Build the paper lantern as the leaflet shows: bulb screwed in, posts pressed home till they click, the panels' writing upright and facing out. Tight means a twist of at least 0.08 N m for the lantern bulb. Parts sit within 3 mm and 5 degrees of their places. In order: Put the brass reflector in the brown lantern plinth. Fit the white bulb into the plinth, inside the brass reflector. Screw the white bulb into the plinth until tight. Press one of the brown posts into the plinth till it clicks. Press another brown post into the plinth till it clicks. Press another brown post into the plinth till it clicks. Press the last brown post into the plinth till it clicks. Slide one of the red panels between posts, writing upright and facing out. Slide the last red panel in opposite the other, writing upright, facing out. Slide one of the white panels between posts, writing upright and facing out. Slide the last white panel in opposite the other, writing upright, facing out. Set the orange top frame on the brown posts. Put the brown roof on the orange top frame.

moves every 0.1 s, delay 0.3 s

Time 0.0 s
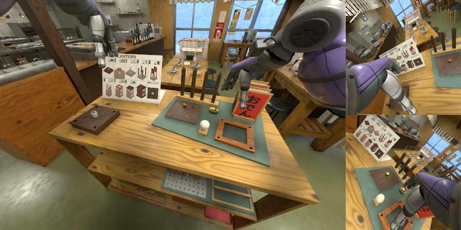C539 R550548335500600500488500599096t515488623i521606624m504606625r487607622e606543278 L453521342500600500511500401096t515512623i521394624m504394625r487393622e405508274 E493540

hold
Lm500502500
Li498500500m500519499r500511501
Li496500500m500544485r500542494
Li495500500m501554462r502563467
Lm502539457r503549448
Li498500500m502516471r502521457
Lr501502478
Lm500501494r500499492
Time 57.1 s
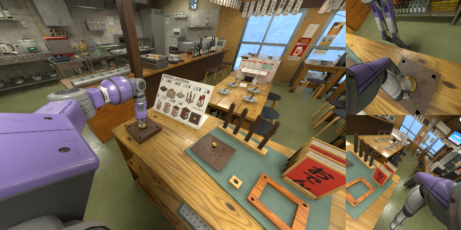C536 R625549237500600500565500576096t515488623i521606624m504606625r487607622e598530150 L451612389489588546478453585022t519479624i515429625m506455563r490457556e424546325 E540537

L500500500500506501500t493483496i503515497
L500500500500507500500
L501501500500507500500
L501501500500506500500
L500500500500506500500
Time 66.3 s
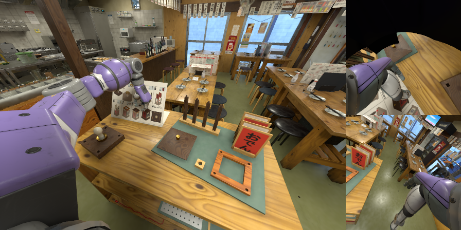C536 R625549237500600500565500576096t515488623i521606624m504606625r487607622e598530150 L453590390458589519419454535019t515477624i516429625m507457574r490459566e426541326 E540537

L532494511502483493500
L531493511503483493500
L531492510503483494500
L530492509503483494500
L530491509504483494500
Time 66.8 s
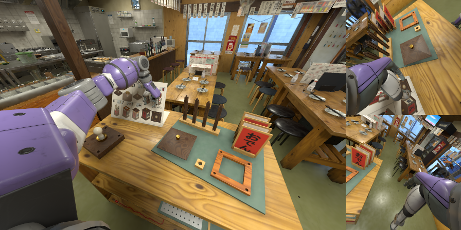C536 R625549237500600500565500576096t515488623i521606624m504606625r487607622e598530150 L468588394463593510408462510019t515477624i516429625m507457574r490459566e433542330 E540537

L530491510505482494500
L530491510505483495500
L531491510505483495500
L531491509506483495500
L529491509506483496500e509497502
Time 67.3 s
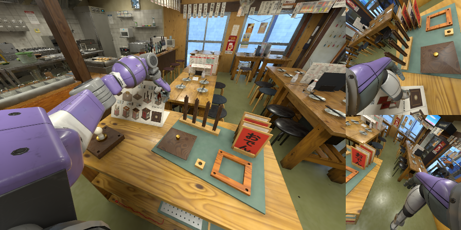C536 R625549237500600500565500576096t515488623i521606624m504606625r487607622e598530150 L484584399471596505406473479019t515477624i516429625m507457574r490459566e439542331 E540537

L529491508506482496500
L529491509506482496500
L530492509506483497500
L530492509507483498500
L530493508507483498500
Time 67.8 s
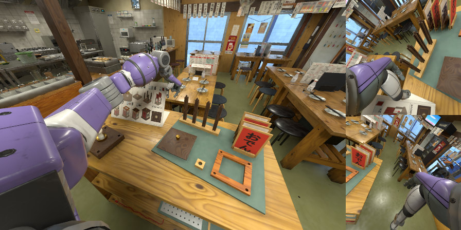C536 R625549237500600500565500576096t515488623i521606624m504606625r487607622e598530150 L500579404477597507416484448019t515477624i516429625m507457574r490459566e445541333 E540537

L529494508507483498500
L527496508506484499500
L521501506505487499500
L514505504504491499500
L507505502503495500500
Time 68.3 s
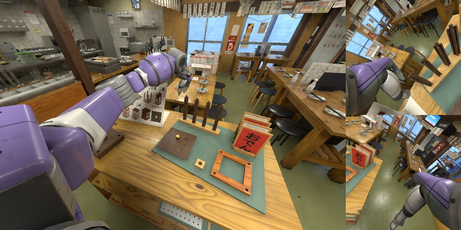C536 R625549237500600500565500576096t515488623i521606624m504606625r487607622e598530150 L516575408479597511436495423019t515477624i516429625m507457574r490459566e457540334 E540537

hold
L500500500500500500500
hold
L500500500
hold
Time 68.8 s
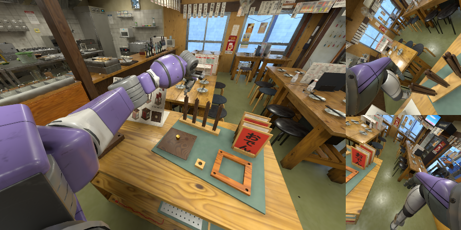C536 R625549237500600500565500576096t515488623i521606624m504606625r487607622e598530150 L523576410478597514448500415019t515477624i516429625m507457574r490459566e465541334 E540537

hold
L499508500
L499516500
L499521500
L499521501
L500518500
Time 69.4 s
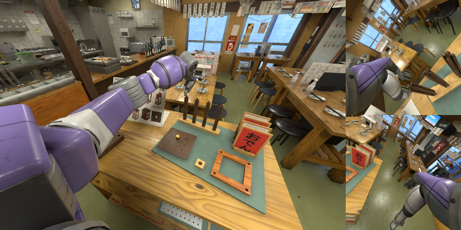C536 R625549237500600500565500576096t515488623i521606624m504606625r487607622e598530150 L522579410478597513448500415019t515477624i516429625m507457574r490459566e464542334 E540537

L500514500
L500507500
hold
hold
L500500500
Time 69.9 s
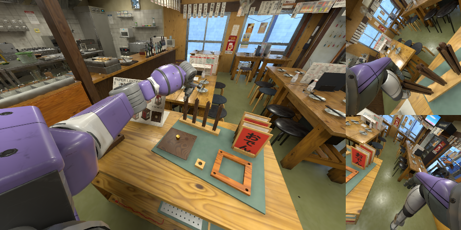C536 R625549237500600500565500576096t515488623i521606624m504606625r487607622e598530150 L522587410478597513448500415019t515477624i516429625m507457574r490459566e464546334 E540537

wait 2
Lt500495500i500505500
hold
Li500505500
Lt500496500i500505500
Lt500496500i500505500
Lt500496500i500505500
Lt499500500i500502500
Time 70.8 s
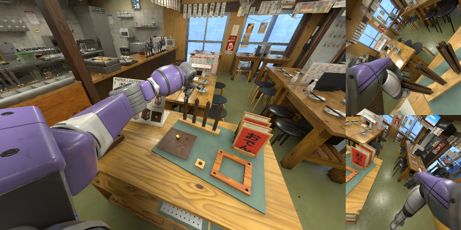C536 R625549237500600500565500576096t515488623i521606624m504606625r487607622e598530150 L522587410478597513448500415011t515472624i516435626m507457574r490459566e464546334 E540537

Lt500492498i501509497m500500499r500500499
Lt502483494i503517493m500500497r500500497
Lt503477491i504522491
Lt503477491m500500497r500500497
Lt503477491i503522491m500500497r500500497
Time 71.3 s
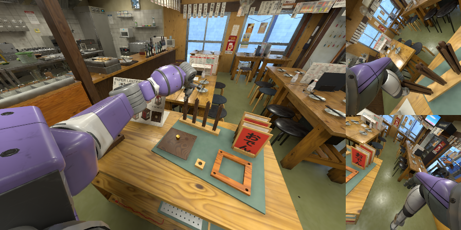C536 R625549237500600500565500576096t515488623i521606624m504606625r487607622e598530150 L522587410478597513448500415007t515470625i516439626m507457574r490459566e464546334 E540537

Lm500500497
Lt502478492m500500497r499500497
Lt501485495i500515494m500500497
L500494500t502487496i500513495m500500497r500499497
L500483500m500500497r500499497
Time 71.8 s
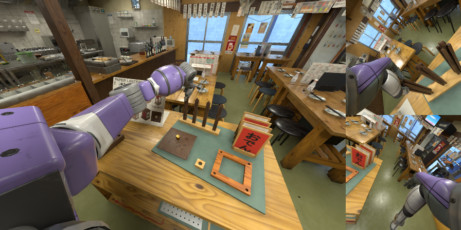C536 R625549237500600500565500576096t515488623i521606624m504606625r487607622e598530150 L522587410478597514448500415005t516468624i518440625m507456569r490459561e464546334 E540537

L498477498500499500500i502513496m500500497e498487502
L494478496500497500500
L484483491500493500500m500499499r500499499
L473487484500488500500
L461489480500484500500t501486496i502515495
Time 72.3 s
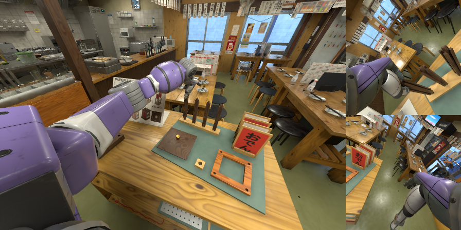C536 R625549237500600500565500576096t515488623i521606624m504606625r487607622e598530150 L522581410478597513449500414006t516468624i516439625m507456564r490458557e463542334 E540537

L453491477499482500500t502482494i503518493
L450493477499481501500t502479493i503521492
L448494478499481501500t503476491i504523490
L447495481499481500500t503474489i505526488e461493490
L444496482499480500500t503471488i505529487e461491488
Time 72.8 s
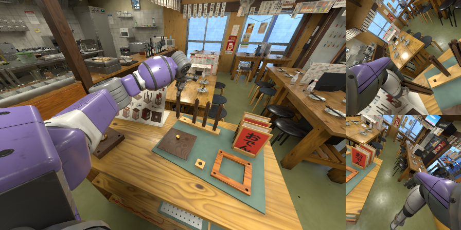C536 R625549237500600500565500576096t515488623i521606624m504606625r487607622e598530150 L506575402476597509468501405006t516468624i516439625m507455563r490457556e448542333 E540537

L445497484499480500500
L445497486499480501500
L445497487499481501500i504528486
L445497489500481500500
L444498491500481500500t504474489i503525488
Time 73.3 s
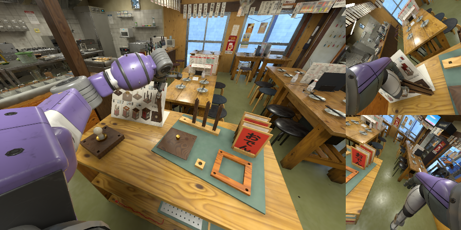C536 R625549237500600500565500576096t515488623i521606624m504606625r487607622e598530150 L478572391475597500503500400005t516468624i517440625m507455563r490457556e428539328 E540537

L443498492499480500500t504477491i503522490m500499499
L443499494499480501500t503485495i501514495r500499499
L443499495500481501500t502487496i499513495
L444499497500481500500i499513495
L443499499500481500500t502487496
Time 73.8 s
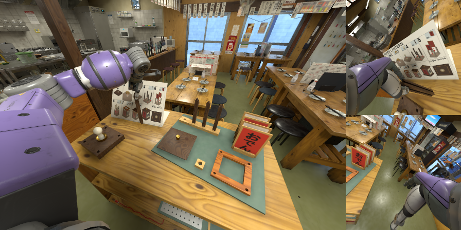C536 R625549237500600500565500576096t515488623i521606624m504606625r487607622e598530150 L449571386476597490537500407005t515468624i518440625m507455563r490457556e412535318 E540537

L443501500500481500500
L444502502500481501500t502485495i502514495r500501501
L444502504500481501500t502484495i503516495
L444503506500481500500t502481493i503519493
L450505507500483500500t503478492i504522491
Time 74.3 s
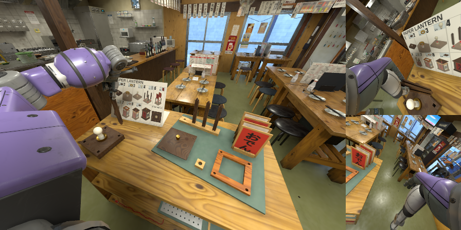C536 R625549237500600500565500576096t515488623i521606624m504606625r487607622e598530150 L416571384482597482570500428006t516468624i515439625m507454562r490456555e403530310 E540537

L459507507500486501500t503475490i505524489
L471510506500491501500t503472488i505527487
L486513504501495501500t503471488i506528487
L496513502
L500511501
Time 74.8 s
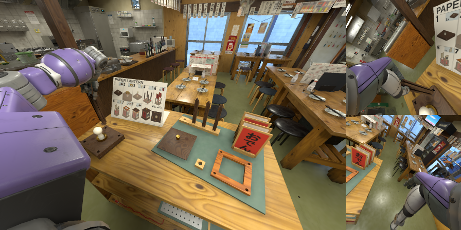C536 R625549237500600500565500576096t515488623i521606624m504606625r487607622e598530150 L392573387488597477587499451006t516468624i516440625m507454562r490457556e405531312 E540537

L501508501t502478491i504521491
L501506501t501486496i502513496r500499499
L501505500t501487496i502512496
hold
Li502513495
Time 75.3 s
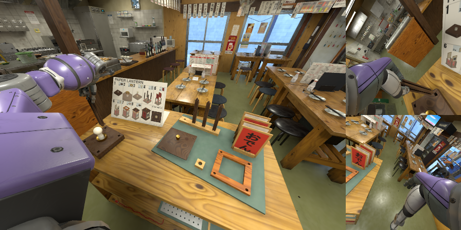C536 R625549237500600500565500576096t515488623i521606624m504606625r487607622e598530150 L388579388488597477589500455006t516468624i516440625m507454562r490457556e405532313 E540537

hold
hold
hold
L501498500500501500500
L502497500
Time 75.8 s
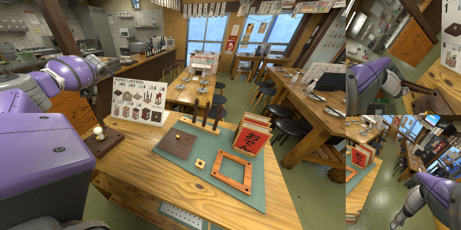C536 R625549237500600500565500576096t515488623i521606624m504606625r487607622e598530150 L388580388488597477589500455006t516468624i516439625m507454562r490456555e405532313 E540537

L502496500500502500500
L502496500500502500500
L501496499500502500500
L501496499500502500500
L501495500500502500500
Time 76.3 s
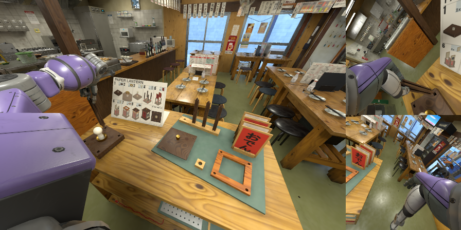C536 R625549237500600500565500576096t515488623i521606624m504606625r487607622e598530150 L389579388488597477588500453006t516468624i516439625m507454562r490456555e405532312 E540537

L502495500500503500500t500487496r500501501
L503494499500504500500
L503494499500505501500
L502500500
L501507500500501500500
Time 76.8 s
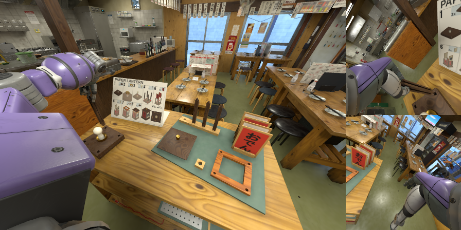C536 R625549237500600500565500576096t515488623i521606624m504606625r487607622e598530150 L390576388486597478586501449006t516468624i516439625m507454562r490457555e404531311 E540537

L500509500
L500507500
L500506500
L500506500
hold
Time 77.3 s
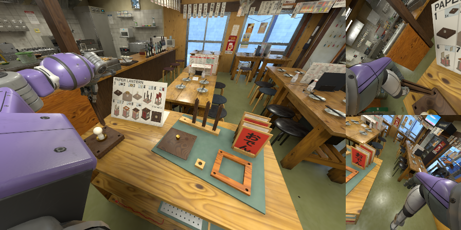C536 R625549237500600500565500576096t515488623i521606624m504606625r487607622e598530150 L390578388485597478584501446006t516468624i516439625m507454562r490457556e403531310 E540537

hold
hold
hold
hold
hold
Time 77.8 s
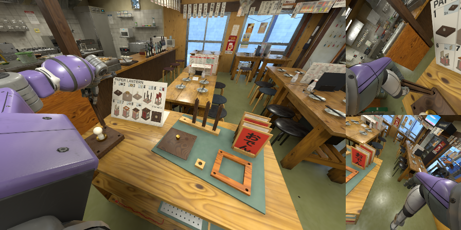C536 R625549237500600500565500576096t515488623i521606624m504606625r487607622e598530150 L390580388485597479584501446006t516468624i516439625m507454562r490457556e403531310 E540537

L500501500
L500502501
L500502501501499499500
hold
L500501499
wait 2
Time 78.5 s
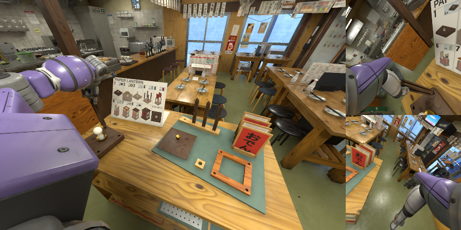C536 R625549237500600500565500576096t515488623i521606624m504606625r487607622e598530150 L390581388486597479585501447006t516468624i516439625m507454562r490457556e403531310 E540537

hold
hold
hold
hold
hold
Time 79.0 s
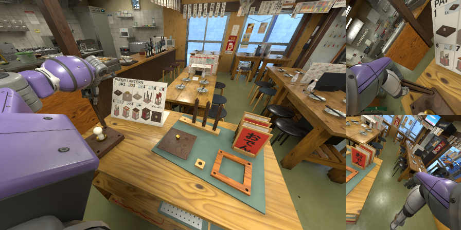C536 R625549237500600500565500576096t515488623i521606624m504606625r487607622e598530150 L390581388486597479585501447006t516468624i516439625m507454562r490457556e403531310 E540537

L500501500
L500502500
L500504500
L500505500
L500506500
L500505500
L501505500
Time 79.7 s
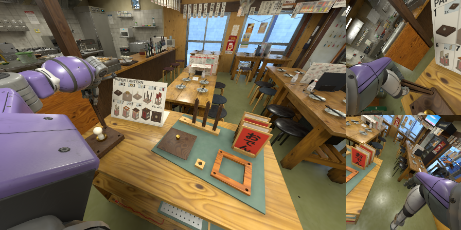C536 R625549237500600500565500576096t515488623i521606624m504606625r487607622e598530150 L390582388486597479585501447006t516468624i516439625m507454562r490457556e403531310 E540537

L500506500
L500506500500499500500
L500506501499499500500
L500504501
L500502500
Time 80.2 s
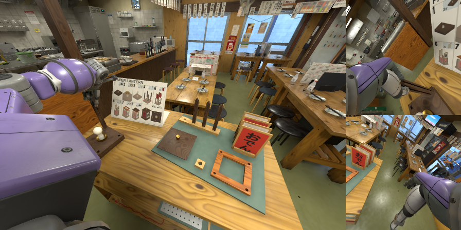C536 R625549237500600500565500576096t515488623i521606624m504606625r487607622e598530150 L390585388486597479585501447006t516468624i516439625m507454562r490457556e403531310 E540537

Lt500486495i502515495
L500501500t500484495i503516494
Lt501481494i503519493
L500502500500498500500t503471488i505528487m500501501
L500504500500495500500t505460479i508538477
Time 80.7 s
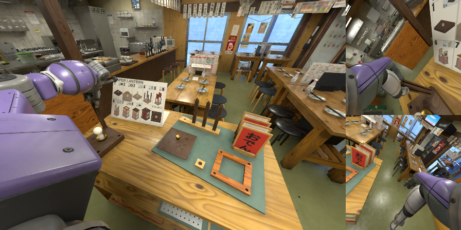C536 R625549237500600500565500576096t515488623i521606624m504606625r487607622e598530150 L390586388486597478585500447006t515468624i516439625m507454562r490457556e404532311 E540537

L500507500500495500500t507456474i510542472
L500508501t508453470i510545467
L500510501t509454471i510545468
L500512500t509457473
L501513500t509460475
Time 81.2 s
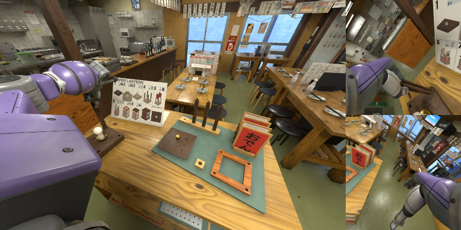C536 R625549237500600500565500576096t515488623i521606624m504606625r487607622e598530150 L390587388487597478588501452004t513466623i516440625m507455563r490457556e405533312 E540537

L499514501t509459473i511549469
L498515501
hold
R498499503 L498502502
hold
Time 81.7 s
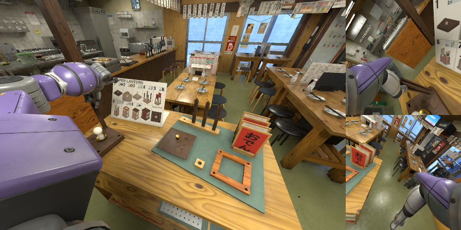C536 R625549237500600500565500576096t515488623i521606624m504606625r487607622e598531151 L390588389487597479588502452001t513462622i515436624m507455563r490457556e405533313 E540537

hold
hold
L499503500500500500500
hold
hold
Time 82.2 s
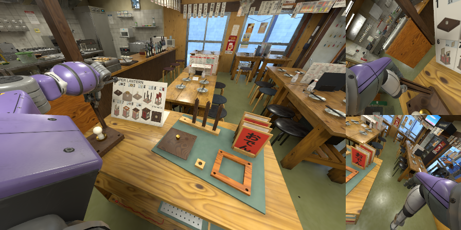C536 R625549237500600500565500576096t515488623i521606624m504606625r487607622e598531150 L391587388487597478588501452001t513462621i515435624m507455563r490457556e405533312 E540537

L498504500t504477490i505529489
Lt500501500i500501500
Li500499500
Lt499500499i499498499
Lt500500499i500498499
